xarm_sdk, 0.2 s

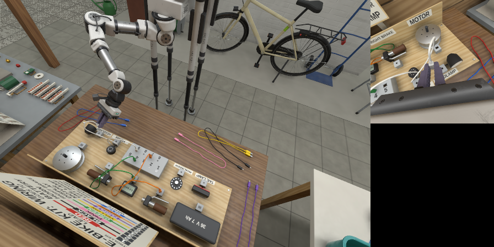R 843 -44 932, 70 -26 -67, -34 -94 2, 11. Base. Camera 1123 470 1658, -54 -16 -83, -40 91 9
arm.set_servo_cartesian([843.0, -44.4, 931.8, 178.2, -48.1, -18.4])
arm.set_gripper_position(84)
base.move(0.0, 0.0, 0.0)

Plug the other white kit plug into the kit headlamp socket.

arm.set_servo_cartesian([846.6, -72.6, 893.9, 178.0, -54.5, -13.8])
arm.set_gripper_position(0)
base.move(0.1, 0.0, 0.0)
